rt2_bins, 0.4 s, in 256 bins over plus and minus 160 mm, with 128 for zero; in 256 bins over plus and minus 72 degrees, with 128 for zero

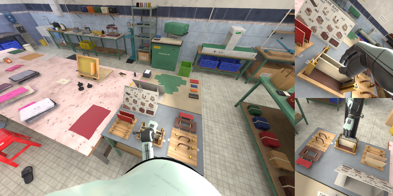R 485 162 165, 13 1 -99, 99 5 13, 14, tips 19 40 149, 31 72 150, 8 73 150, -13 48 79. Base. Head 23 46. Camera 104 32 980, 64 27 -72, 39 -92 0

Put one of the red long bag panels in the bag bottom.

0 128 128 128 128 128 128 225 128 128 128 128 128 128 128 128 128 128 128 128 161 128 128 128 128
